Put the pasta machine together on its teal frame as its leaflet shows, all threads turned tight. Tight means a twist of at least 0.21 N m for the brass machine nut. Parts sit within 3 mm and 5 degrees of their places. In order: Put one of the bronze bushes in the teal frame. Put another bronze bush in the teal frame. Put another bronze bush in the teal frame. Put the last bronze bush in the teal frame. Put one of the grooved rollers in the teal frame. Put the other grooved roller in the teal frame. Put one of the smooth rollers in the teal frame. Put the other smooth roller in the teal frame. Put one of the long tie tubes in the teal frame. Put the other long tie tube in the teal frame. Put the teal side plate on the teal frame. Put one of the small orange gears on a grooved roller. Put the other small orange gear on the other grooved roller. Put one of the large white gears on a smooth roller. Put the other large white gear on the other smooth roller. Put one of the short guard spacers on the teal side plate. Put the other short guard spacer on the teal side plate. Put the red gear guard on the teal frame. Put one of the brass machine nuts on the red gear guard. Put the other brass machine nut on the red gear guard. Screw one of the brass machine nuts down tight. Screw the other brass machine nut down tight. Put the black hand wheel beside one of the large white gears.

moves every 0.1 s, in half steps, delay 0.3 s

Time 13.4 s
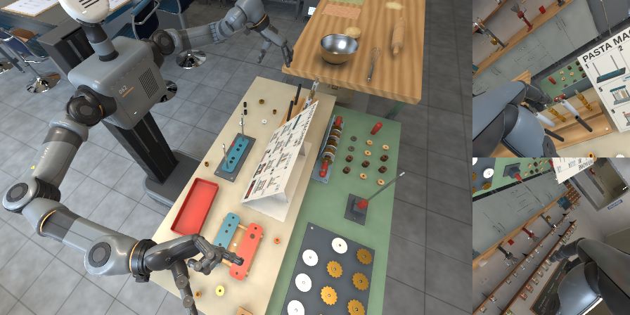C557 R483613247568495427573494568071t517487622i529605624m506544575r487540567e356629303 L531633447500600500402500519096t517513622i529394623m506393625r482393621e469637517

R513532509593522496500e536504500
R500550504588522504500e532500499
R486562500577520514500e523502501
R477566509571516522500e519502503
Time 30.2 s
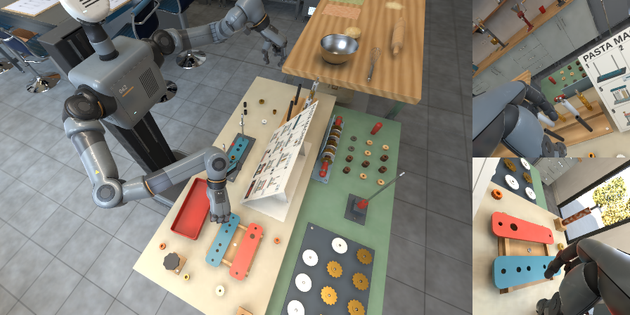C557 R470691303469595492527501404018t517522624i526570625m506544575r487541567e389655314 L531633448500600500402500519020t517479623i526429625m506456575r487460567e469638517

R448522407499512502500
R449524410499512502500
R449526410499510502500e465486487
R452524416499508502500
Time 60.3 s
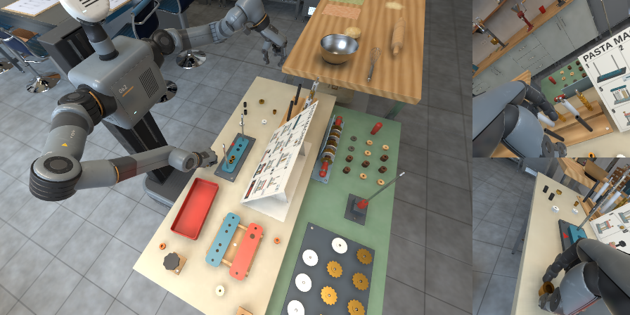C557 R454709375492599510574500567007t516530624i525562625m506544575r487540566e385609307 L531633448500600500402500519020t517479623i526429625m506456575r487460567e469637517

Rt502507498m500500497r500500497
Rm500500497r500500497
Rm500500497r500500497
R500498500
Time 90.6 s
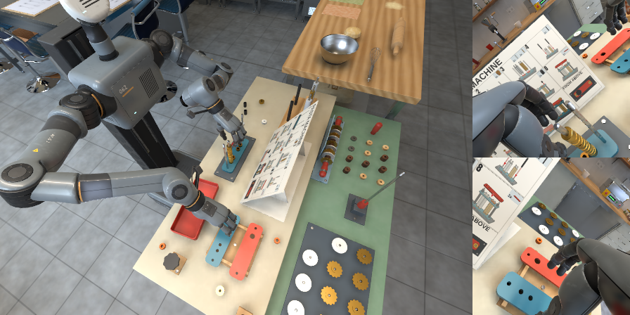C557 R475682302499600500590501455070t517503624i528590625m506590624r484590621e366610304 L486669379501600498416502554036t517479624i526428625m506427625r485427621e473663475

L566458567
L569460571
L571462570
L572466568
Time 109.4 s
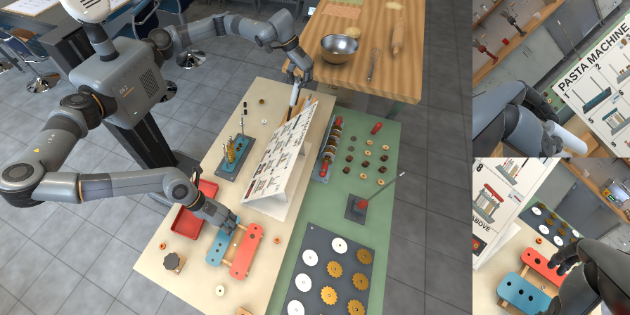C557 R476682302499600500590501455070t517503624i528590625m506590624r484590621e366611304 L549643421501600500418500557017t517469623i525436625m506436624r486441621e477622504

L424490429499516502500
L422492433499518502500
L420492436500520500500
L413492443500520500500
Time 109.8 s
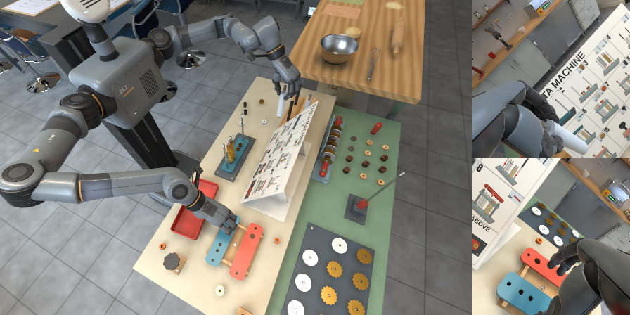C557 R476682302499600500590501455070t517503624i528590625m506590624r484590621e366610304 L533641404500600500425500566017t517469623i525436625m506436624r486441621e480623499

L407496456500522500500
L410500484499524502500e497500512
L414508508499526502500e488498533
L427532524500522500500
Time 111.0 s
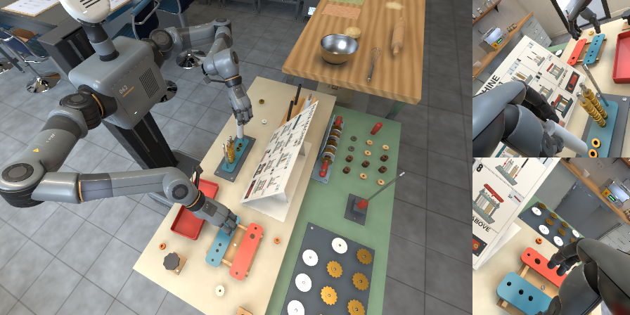C557 R476682302499600500590501455070t517503624i528590625m506590624r484590621e366610304 L494667398500600500454500589017t517469623i525436625m506436624r486442621e475633509

hold
hold
hold
L501500498
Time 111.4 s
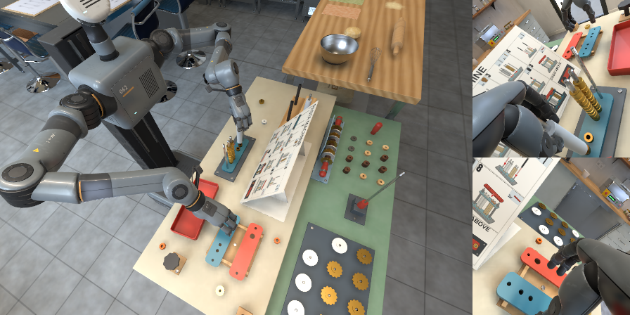C557 R476682302499600500590501455070t517503624i528590625m506590624r484590621e366610304 L493673398500600500454500589017t517469623i525436625m506436624r486442621e474636509

L502504497
L502506497
L501504498
L498502499
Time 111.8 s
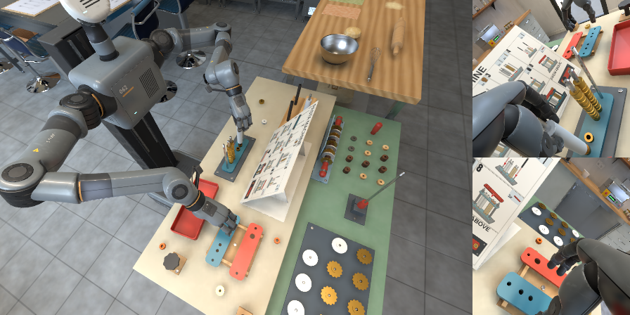C557 R476682302499600500590501455070t517503624i528590625m506590624r484590621e366610304 L494674397500600500454500589017t517469623i525436625m506436624r486442621e474637509

L497500501
hold
hold
L499504502498500499500
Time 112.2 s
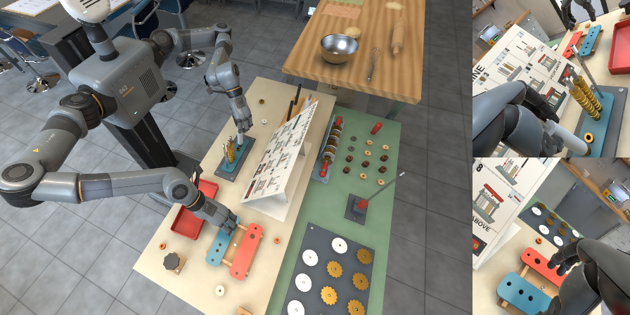C557 R476682302499600500590501455070t517503624i528590625m506590624r484590621e366610304 L494675397500600500454500589017t517469623i525436625m506436624r486442621e474637509

L498514503496502500500t502488497i499509498m500503499
L500518504t501496499i500503499m500501500
L501514503498500499500t500501500i500499500m500499500
L500508500t500501500m500499500r500498500
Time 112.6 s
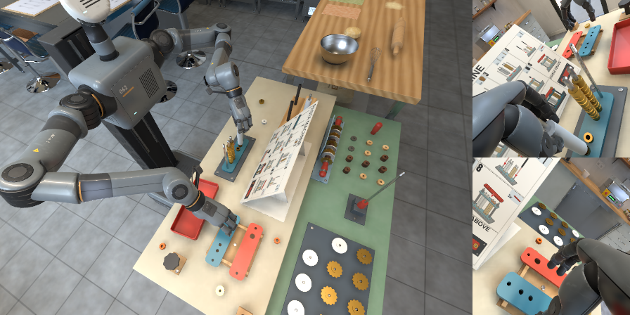C557 R476682302499600500590501455070t517503624i528590625m506590624r484590621e366610304 L493676397501600499454502589017t517469623i525436625m506436624r486442621e473638510

Lt500501500i500498500m500498500r500497500
Lt500502500i500498500m500497500r500496500
Lt500506500i501494500m500494500r499493500
Lt500507500r499490500
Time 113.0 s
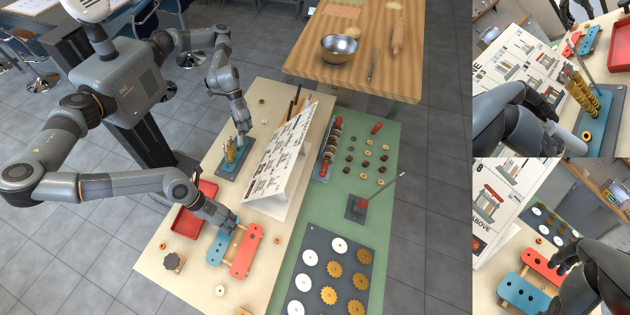C557 R476682302499600500590500455070t517503624i528590625m506590624r484590621e366610304 L494678398501600498454503589021t517472623i525434625m506434624r486440621e473639510

Lm500496500r499490500
hold
Li500499500
hold
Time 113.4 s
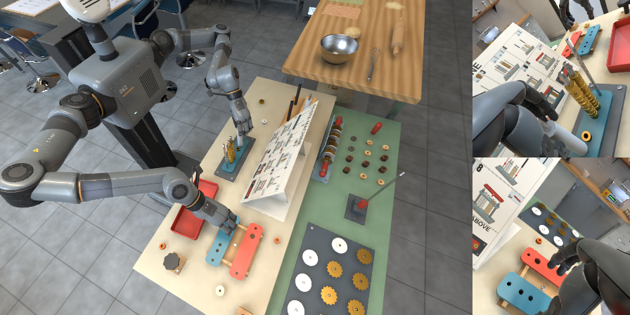C557 R476682302499600500590501455070t517503624i528590625m506590624r484590621e366610304 L494678398501600498454502589033t517478623i526428625m506429624r485430621e473639510

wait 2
L499482502t500503500i500497499m500497500r500497500
L499460502500498500500i500497499
L502436501502494501500i500498500e508464498
L503416502502488501500
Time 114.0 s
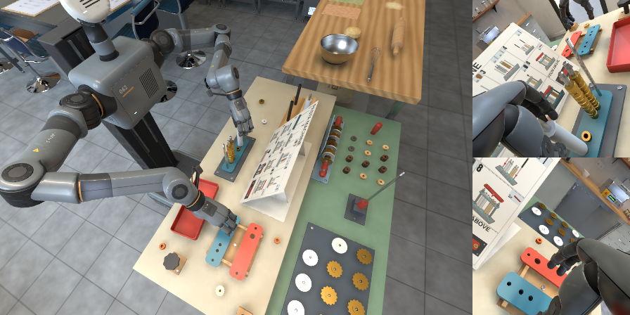C557 R476682302499600500590501455070t517503624i528590625m506590624r484590621e366610304 L493677398501600498454502589036t517479623i526427625m506427624r485426621e473638510

L511404505502482501500
L521402511502480501500
L537408520502480501500
L554420528502480501500
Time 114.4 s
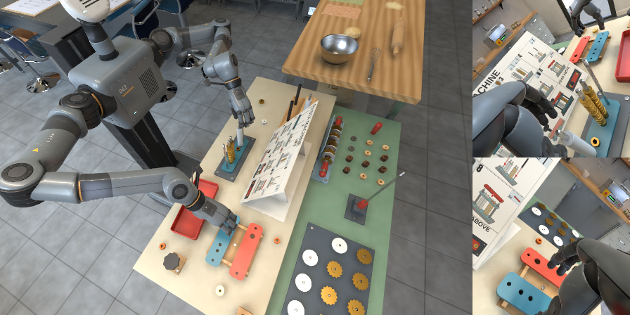C557 R476682302499600500590500455070t517503624i528590625m506590624r484590621e366610304 L495660398501600499447502585040t517482623i526425625m506425624r485424621e475630509

L573446535502484501500
L587470542502490501500
L592494545502494501500
L592510545
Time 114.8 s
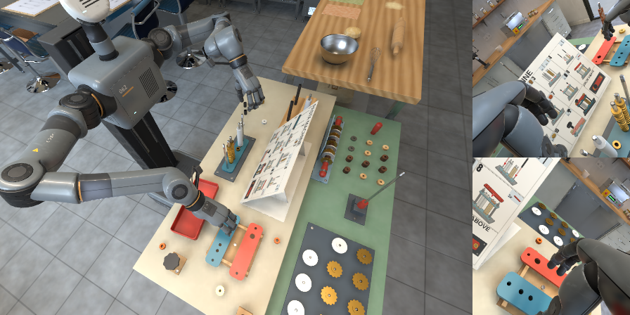C557 R475682302499600500590500455070t517503624i528590625m506590624r484590621e366610304 L506643404500600500435500576040t517482623i526425625m506425624r485424621e475623508

L592520545
L590524544
L590524544499498497500
L592524545e503504495
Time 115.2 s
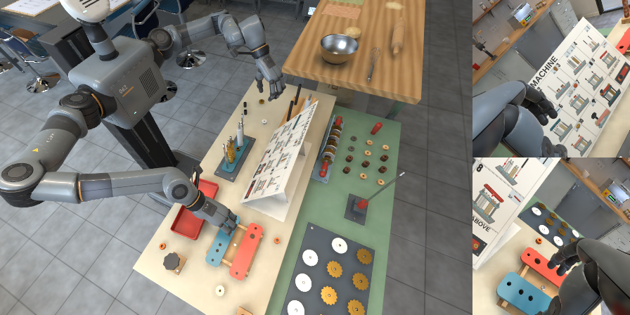C557 R476682302499600500590500455070t517503624i528590625m506590624r484590621e366610304 L527644414499600500433499575040t517482623i526425625m506425624r485424621e474623510

L590524544
L592524543
L590524544
L590524544
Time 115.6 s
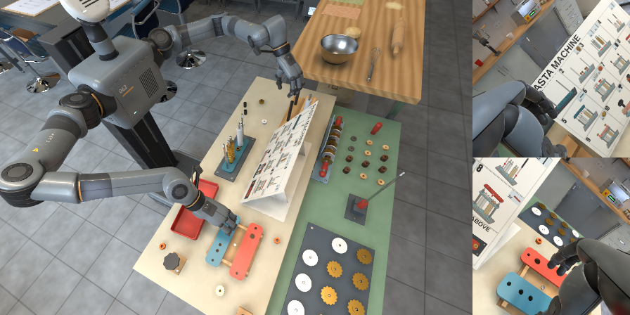C557 R476682302500600500590500455070t517503624i528590625m506590624r484590621e366610304 L547649424499600500433499574040t517482623i526425625m506425624r485424621e475625508

L585534541
L579548537
L556564527
L535572516
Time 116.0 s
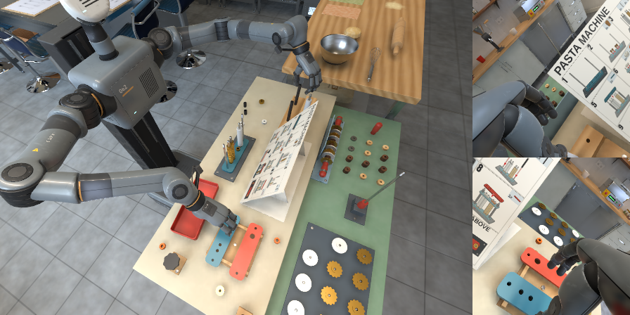C557 R476682302499600500590500455070t517503624i528590625m506590624r484590621e366610304 L567656434499600500433499574040t517482623i526425625m506425624r485424621e479628500

L517562506499500497500
L505542503
L498522499
L498506499
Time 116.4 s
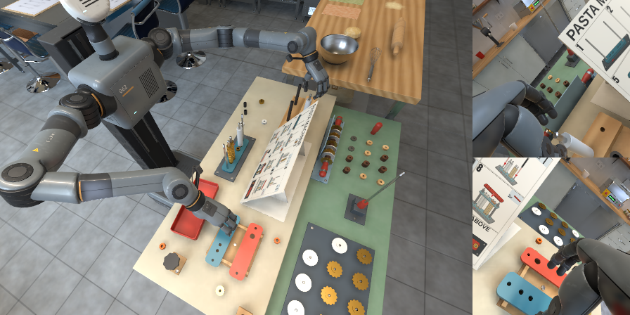C557 R476682302499600500590501455070t517503624i528590625m506590624r484590621e366610304 L576670438499600500433500574040t517482623i526425625m506425624r485424621e481632494

hold
hold
L499508502502500501500
L498518503t500497500i500503500m500502500r500503500
L497524501t500495500i500505500m500504500r500505500
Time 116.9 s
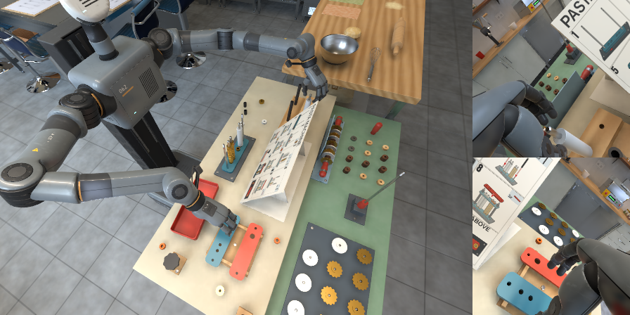C557 R476682302499600500590500455070t517503624i528590625m506590624r484590621e366610304 L575673438500600500433500574040t517482623i526425625m506425624r485424621e480634495

L500522500m500504500r500505500
L500520500t500496500i500505500m500504500r500505500
L500518500t500497500i500504500m500504500r500505500
Lt500497500m500504500
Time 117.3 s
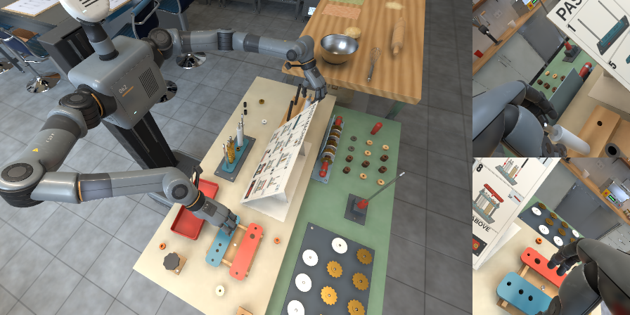C557 R476682302499600500590500455070t517503624i528590625m506590624r484590621e366610304 L575677438499600501433499574034t517478623i526428625m506427624r485428621e480636495

Lt500501500i500501500m500499500
Lt500496499i500503499m500501500r500505500
Lt500499500i500502500m500502500r500502500
L499500502t500497500i500504500m500504500r500505500
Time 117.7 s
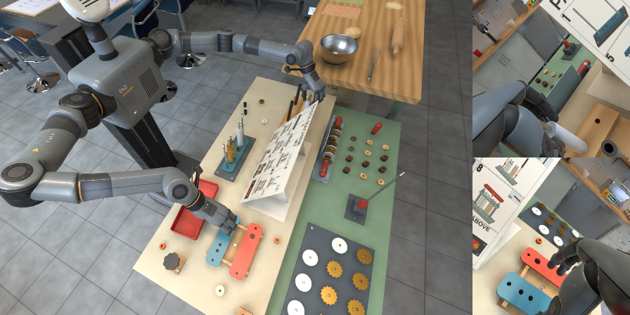C557 R476682302499600500590501455070t517503624i528590625m506590624r484590621e366610304 L575680439499600501433499574026t517475623i525433625m506432624r486433621e480637495

Lt500497501m500504501r500505500
Li500499500m500504500r500505500
Lt500502500i500499500m500505500r500505500
L500500500m500506500r500505500
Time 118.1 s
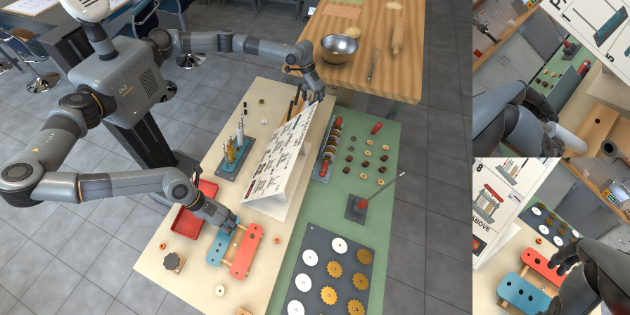C557 R476682302499600500590500455070t517503624i528590625m506590624r484590621e366610304 L575680439500600501433499574022t517473623i525435625m506434624r486437621e480637495

Lt500492498i500504499m500502499r500501500
Lt501484496i499507498r500499500
Lt501488498i500505499m500499499
Lt501490498i500505499m500503499
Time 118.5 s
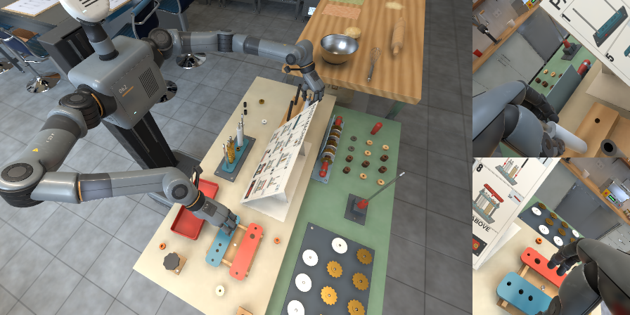C557 R476682302499600500590500455070t517503624i528590625m506590624r484590621e366610304 L575680439500600501433499574021t517475624i525435625m506439625r487444621e480637495

Lt501489497i499507498m500505498
Lt501488497i499508498
Li499509498
Lt501487497m500505498
L500498500
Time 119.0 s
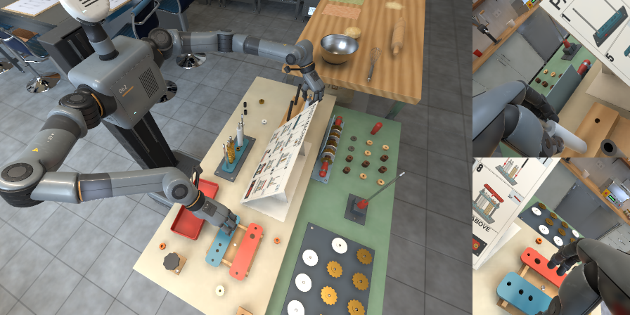C557 R476682302499600500590500455070t517503624i528590625m506590624r484590621e366610304 L575680439499600501433499574017t517470623i525436625m506437625r486442621e480637495

L500492500t502486496e503488502
L500484500i499509497
L500474500t502485496m500506498
L498470499t503483495i499511497
L497470501500502500500
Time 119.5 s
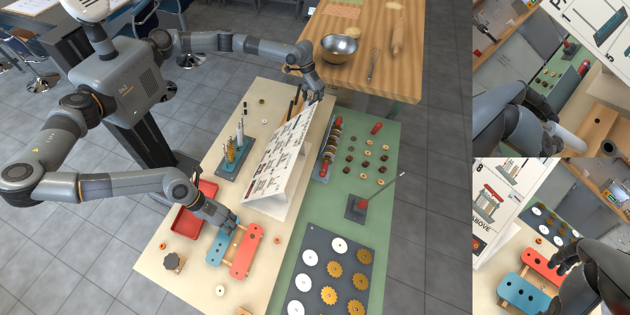C557 R476682302499600500590501455070t517503624i528590625m506590624r484590621e366610304 L575680439499600501433499574017t516470623i525436625m506437625r486442621e480635495

L497472498500504500500
L492476495500508500500i499511496
L479480491500510500500
L463476483500512500500
